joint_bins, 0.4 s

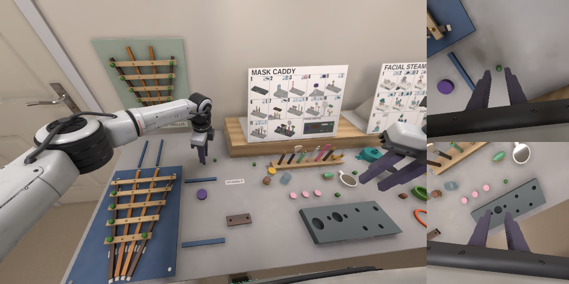R joints 74 103 -65 122 98 -97 -121, 289 -462 198, 1 0 -100, -62 -79 0, 30. L joints 84 -3 -97 49 -90 81 -57, 551 -19 52, 0 0 -100, 94 -34 0, 30. Torso joints 352. Base. Head -7 45. Camera 151 -10 543, 70 -9 -71, -13 -99 0

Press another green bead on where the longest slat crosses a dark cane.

128 128 128 128 128 128 128 60 115 121 123 110 124 117 119 60 128 128 128 128 128 128
